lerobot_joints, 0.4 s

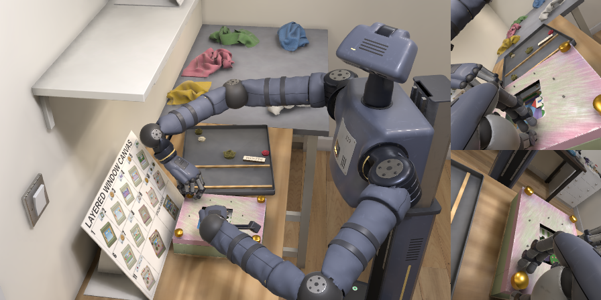R joints 81 22 -87 57 117 -101 -114, 545 -131 86, 0 1 -100, -87 50 0, 32, tips 15 24 124, 24 71 126, 6 70 125, -10 41 66, -22 39 60. L joints 66 45 -78 100 114 -52 -57, 469 55 86, -1 -27 -96, 8 96 -27, 2, tips 15 -39 124, 23 -57 126, 6 -56 126, -10 -40 67, -22 -39 60. Torso joints 658. Base. Camera 554 1149 1165, -8 -81 -59, -99 11 -2
{"right_j1.pos": 80.7, "right_j2.pos": 21.9, "right_j3.pos": -86.8, "right_j4.pos": 56.6, "right_j5.pos": 116.7, "right_j6.pos": -100.7, "right_j7.pos": -113.9, "right_grip.pos": 33, "right_thumb_x.pos": 14.9, "right_thumb_y.pos": 23.5, "right_thumb_z.pos": 124.5, "right_index_x.pos": 24.0, "right_index_y.pos": 70.7, "right_index_z.pos": 125.6, "right_middle_x.pos": 6.4, "right_middle_y.pos": 70.3, "right_middle_z.pos": 124.9, "right_ring_x.pos": -9.8, "right_ring_y.pos": 40.5, "right_ring_z.pos": 66.2, "right_little_x.pos": -21.7, "right_little_y.pos": 38.8, "right_little_z.pos": 60.0, "left_j1.pos": 65.9, "left_j2.pos": 44.8, "left_j3.pos": -77.7, "left_j4.pos": 99.9, "left_j5.pos": 114.1, "left_j6.pos": -51.6, "left_j7.pos": -57.0, "left_grip.pos": 3, "left_thumb_x.pos": 15.2, "left_thumb_y.pos": -38.9, "left_thumb_z.pos": 124.0, "left_index_x.pos": 23.3, "left_index_y.pos": -56.6, "left_index_z.pos": 125.6, "left_middle_x.pos": 6.3, "left_middle_y.pos": -56.2, "left_middle_z.pos": 125.6, "left_ring_x.pos": -9.8, "left_ring_y.pos": -40.2, "left_ring_z.pos": 66.5, "left_little_x.pos": -21.6, "left_little_y.pos": -39.4, "left_little_z.pos": 59.6, "t1.pos": 658.4, "forward.pos": 0.0, "left.pos": 0.0, "turn_left.pos": 0.0}

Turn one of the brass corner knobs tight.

{"right_j1.pos": 80.7, "right_j2.pos": 21.5, "right_j3.pos": -86.9, "right_j4.pos": 55.7, "right_j5.pos": 116.6, "right_j6.pos": -100.9, "right_j7.pos": -114.1, "right_grip.pos": 20, "right_thumb_x.pos": 15.0, "right_thumb_y.pos": 30.7, "right_thumb_z.pos": 124.5, "right_index_x.pos": 24.0, "right_index_y.pos": 62.8, "right_index_z.pos": 125.7, "right_middle_x.pos": 6.4, "right_middle_y.pos": 64.8, "right_middle_z.pos": 125.9, "right_ring_x.pos": -9.8, "right_ring_y.pos": 40.6, "right_ring_z.pos": 66.2, "right_little_x.pos": -21.6, "right_little_y.pos": 38.7, "right_little_z.pos": 60.0, "left_j1.pos": 64.7, "left_j2.pos": 44.4, "left_j3.pos": -78.2, "left_j4.pos": 98.7, "left_j5.pos": 114.0, "left_j6.pos": -51.5, "left_j7.pos": -58.5, "left_grip.pos": 25, "left_thumb_x.pos": 13.3, "left_thumb_y.pos": -17.1, "left_thumb_z.pos": 127.0, "left_index_x.pos": 22.9, "left_index_y.pos": -56.1, "left_index_z.pos": 125.4, "left_middle_x.pos": 6.3, "left_middle_y.pos": -56.2, "left_middle_z.pos": 125.6, "left_ring_x.pos": -9.9, "left_ring_y.pos": -40.2, "left_ring_z.pos": 66.9, "left_little_x.pos": -21.2, "left_little_y.pos": -39.6, "left_little_z.pos": 59.7, "t1.pos": 657.5, "forward.pos": 0.0, "left.pos": 0.0, "turn_left.pos": 0.0}
